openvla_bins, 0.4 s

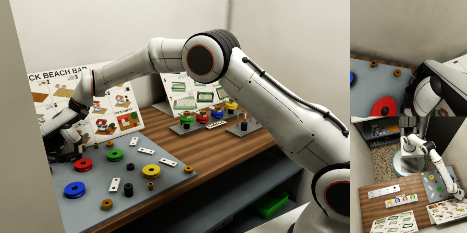R -373 150 897, 2 91 41, -99 7 -9, 16, tips 24 41 155, 24 93 156, 9 62 106, -14 57 94, -30 56 85. Base. Camera 1330, -1 -91 -41

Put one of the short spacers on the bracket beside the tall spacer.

128 128 128 128 128 128 12 128 131 128 129 123 129 128 128 128 128 128 128 128 128 128 128 128 128
